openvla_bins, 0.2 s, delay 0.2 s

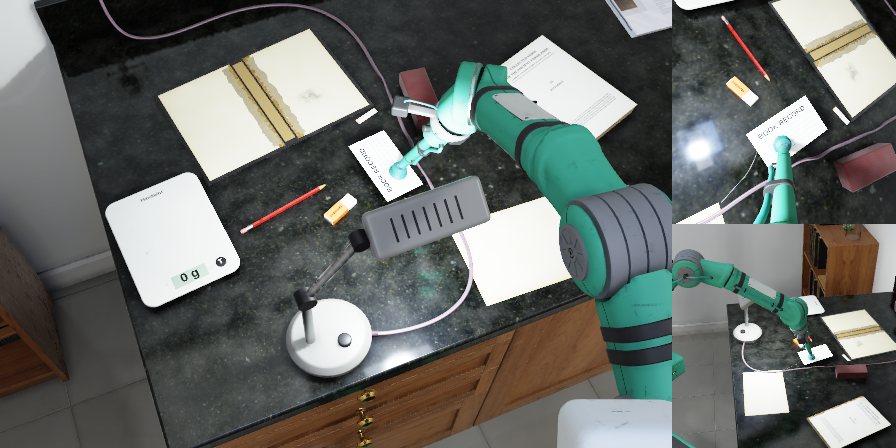R 103 -92 1383, -33 29 90, -10 -96 28, 0. Camera 1157, -2 -51 -86

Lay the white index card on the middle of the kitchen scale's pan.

128 123 119 128 128 128 0
